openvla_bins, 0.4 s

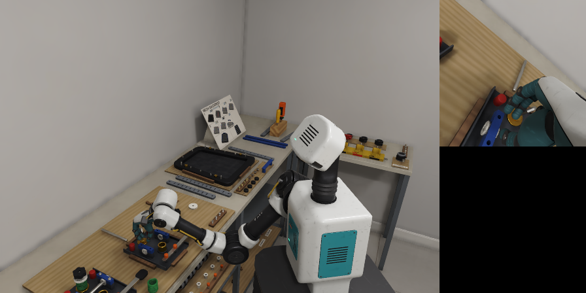R -293 355 1316, -2 91 42, -88 -21 42, 21, tips 15 29 124, 24 65 125, 6 65 126, -10 40 66, -21 39 60. Base. Camera 1773, 2 -91 -42

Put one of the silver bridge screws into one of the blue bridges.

128 125 129 127 129 127 55 128 128 128 128 128 128 128 128 128 128 128 128 128 128 128 128 128 128
